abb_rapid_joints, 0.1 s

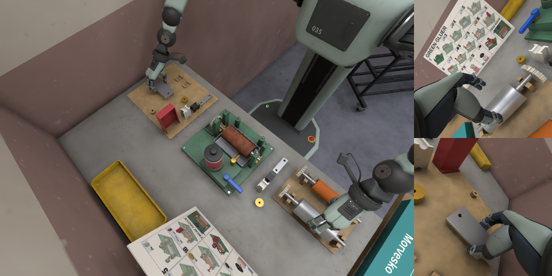R joints 126 49 8 91 7 3 -49, 552 -415 28, 1 -1 -100, 100 0 1, 43, tips 13 11 105, 20 67 105, 6 67 105, -8 36 47. L joints 140 45 16 108 24 8 -39, 540 323 109, 1 0 -100, -100 1 -1, 66, tips 13 0 105, 20 -78 106, 6 -79 105, -8 -34 55. Torso joints 695. Base. Camera 779 164 715, -26 -34 -90, -72 69 -5
T_ROB_R: MoveAbsJ [125.6,48.6,8.5,91.4,7.4,3.1,-49.0], vmax, fine, tool0;
T_ROB_R: g_MoveTo 42.8;
T_ROB_R: Set_thumb [12.8,11.5,104.5];
T_ROB_R: Set_index [20.3,66.9,105.2];
T_ROB_R: Set_middle [5.8,66.9,105.1];
T_ROB_R: Set_ring [-8.2,35.7,47.0];
T_ROB_L: MoveAbsJ [139.7,45.2,16.2,108.2,24.1,8.0,-38.6], vmax, fine, tool0;
T_ROB_L: g_MoveTo 65.7;
T_ROB_L: Set_thumb [12.6,-0.1,104.6];
T_ROB_L: Set_index [20.2,-78.3,105.7];
T_ROB_L: Set_middle [5.6,-78.5,105.2];
T_ROB_L: Set_ring [-8.3,-33.9,55.1];
Set_torso [694.7];
Set_base [0.0,0.0,0.0];

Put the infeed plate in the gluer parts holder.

T_ROB_R: MoveAbsJ [125.0,48.5,8.6,91.1,7.1,3.2,-49.0], vmax, fine, tool0;
T_ROB_R: g_MoveTo 27.9;
T_ROB_R: Set_thumb [13.8,29.4,101.5];
T_ROB_R: Set_index [18.7,57.4,104.1];
T_ROB_R: Set_middle [5.4,57.4,103.1];
T_ROB_R: Set_ring [-8.1,35.3,47.3];
T_ROB_L: g_MoveTo 65.8;
T_ROB_L: Set_thumb [12.7,-1.0,104.5];
T_ROB_L: Set_index [20.2,-78.5,105.7];
T_ROB_L: Set_middle [5.6,-79.3,105.1];
T_ROB_L: Set_ring [-8.3,-33.7,55.0];
Set_base [-0.1,0.0,0.0];
